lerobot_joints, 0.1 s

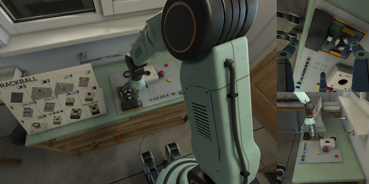R joints -10 25 111 -3 35 20, 425 81 74, -1 0 -100, 99 -14 -1, 142, tips 0 -79 147, 70 40 147, -70 40 147. Torso joints 172. Base. Head -17 57. Camera 46 189 698, 52 -16 -84, -30 -95 0
{"j1.pos": -10.1, "j2.pos": 24.6, "j3.pos": 110.5, "j4.pos": -3.1, "j5.pos": 34.6, "j6.pos": 20.3, "grip.pos": 100, "thumb_x.pos": 0.0, "thumb_y.pos": -79.2, "thumb_z.pos": 146.9, "index_x.pos": 69.7, "index_y.pos": 40.3, "index_z.pos": 146.7, "middle_x.pos": -69.6, "middle_y.pos": 40.3, "middle_z.pos": 146.7, "t1.pos": 171.7, "forward.pos": 0.0, "left.pos": 0.0, "turn_left.pos": 0.0, "pan.pos": -17.3, "tilt.pos": 57.2}

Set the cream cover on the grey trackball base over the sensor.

{"j1.pos": -5.4, "j2.pos": 28.3, "j3.pos": 102.2, "j4.pos": -1.3, "j5.pos": 39.1, "j6.pos": 20.2, "grip.pos": 100, "thumb_x.pos": 0.0, "thumb_y.pos": -81.1, "thumb_z.pos": 146.4, "index_x.pos": 70.4, "index_y.pos": 40.8, "index_z.pos": 146.5, "middle_x.pos": -69.7, "middle_y.pos": 40.1, "middle_z.pos": 146.3, "t1.pos": 171.7, "forward.pos": 0.0, "left.pos": 0.0, "turn_left.pos": 0.0, "pan.pos": -17.3, "tilt.pos": 57.2}
